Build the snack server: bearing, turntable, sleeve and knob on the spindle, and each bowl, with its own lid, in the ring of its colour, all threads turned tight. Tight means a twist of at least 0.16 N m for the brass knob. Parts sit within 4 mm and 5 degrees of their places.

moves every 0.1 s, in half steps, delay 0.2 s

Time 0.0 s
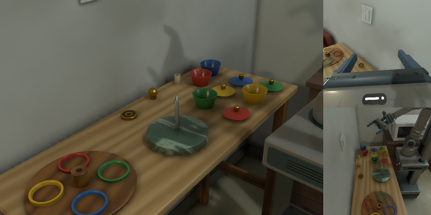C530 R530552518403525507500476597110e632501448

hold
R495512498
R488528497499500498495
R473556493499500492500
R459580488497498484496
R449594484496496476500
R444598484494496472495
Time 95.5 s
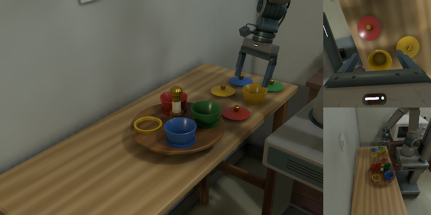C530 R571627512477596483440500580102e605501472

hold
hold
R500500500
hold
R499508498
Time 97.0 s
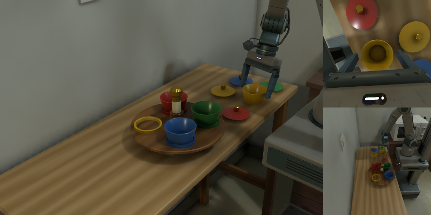C530 R575639516478596483442501581102e590507481

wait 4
R500500500500500500496
hold
hold
R500478500500500500492
R497454499
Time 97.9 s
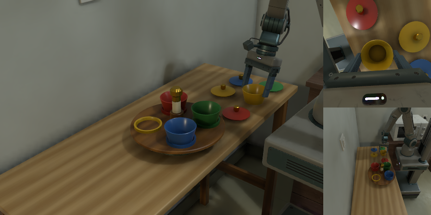C530 R575639516478596483442501581082e590507481

R486426493
R470414487
R447414480
R428424473498500501500
R412438465
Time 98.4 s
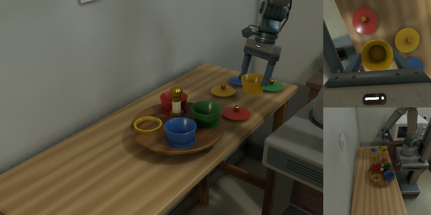C530 R572626515478596484442500581082e605501472

R406448462
R403454461
R400460460
R399464458
R400470455
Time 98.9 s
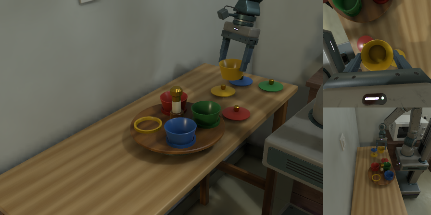C530 R551611507478596483442501581082e614500468

R400474455
R400476453
R399480452e438514475
R402484448499498503500e437518472
R401490446
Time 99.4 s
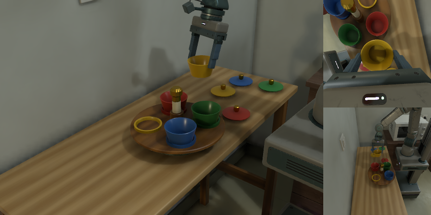C530 R525603495478596483442501581082e602501465

R403496445
R405504442
R409512436
R418524430
R431538426
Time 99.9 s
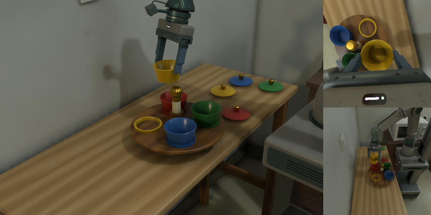C530 R501601482478596483441501581082e586507458

R456556428
R482568431
R505562449
R515544469
R512522488
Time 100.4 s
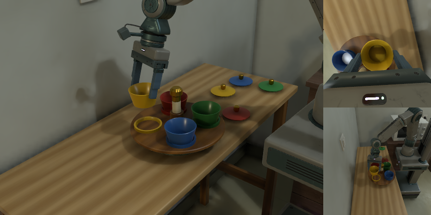C530 R486613464477596483441500581082e573514450

hold
R502500499
hold
hold
hold
R500514504500502500500
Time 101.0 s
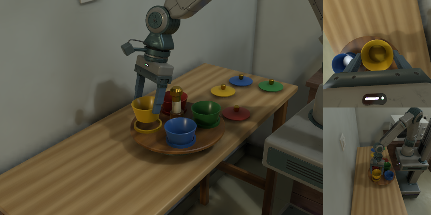C530 R488619460477596483441500581082e573514449

R497528508
R498534505
R499528503
R503522501
R501520502
hold
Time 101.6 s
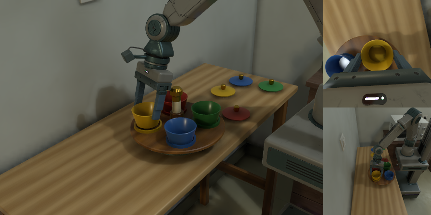C530 R488625460477596483442500581082e569516449

R500504500
hold
hold
R500502500501500497520
hold
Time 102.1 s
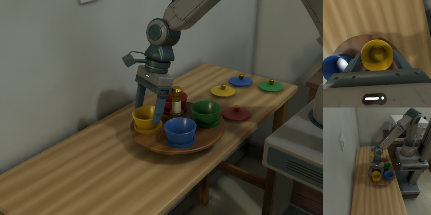C530 R488627461477596483442500581082e568517450

hold
hold
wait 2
R506480504
R512456508
R518426511
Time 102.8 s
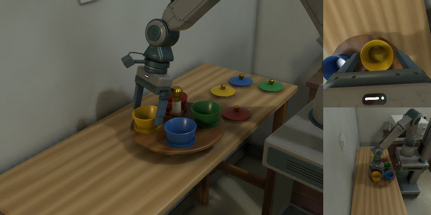C530 R488627461478596484442500581102e568517449

R523410516
R530402523500502500500
R541408536500504500492
R554436555498512501500
R565466571499520503491e564472524
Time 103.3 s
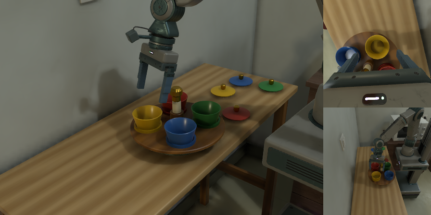C530 R492610464477596484442500582102e580510451

R570494582499528503500
R572510581501530502491
R569522585501532502500
R569530583500532504492
R569534583500532504500
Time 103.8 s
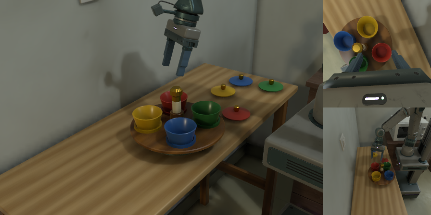C530 R508602481473595488458500591077e596503458

R568538581501532502492
R565542580501534502500
R565546580501534502491
R567548579500532504500
R567550579502532504492
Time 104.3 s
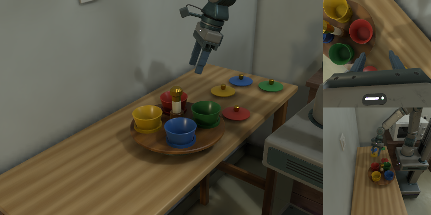C530 R526610502467594496485499599061e602501463

R564552578501532502500
R562554577501532502496
R560556574499530503500
R559554567501526502500
R546544554501516502500e460518538
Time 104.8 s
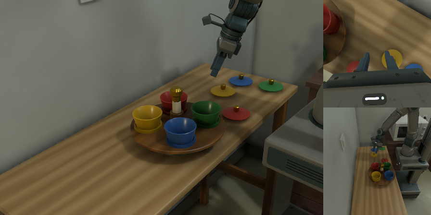C530 R542623522465593506514499599040e597503469

R532534536
R515518519
R505506506
hold
hold
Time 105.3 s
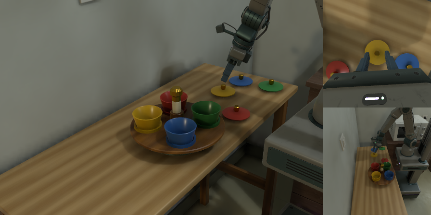C530 R552633533464593510526500597040e588507478

hold
R497512499
R496526500500502500500
R494536501
R493534499
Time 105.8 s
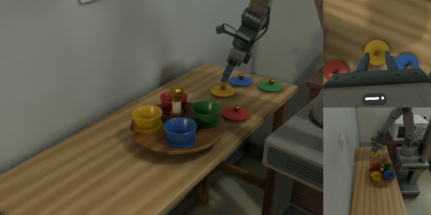C530 R552635533464593510526499597040e587507478

R495526498
R496518500
R498510501
hold
hold
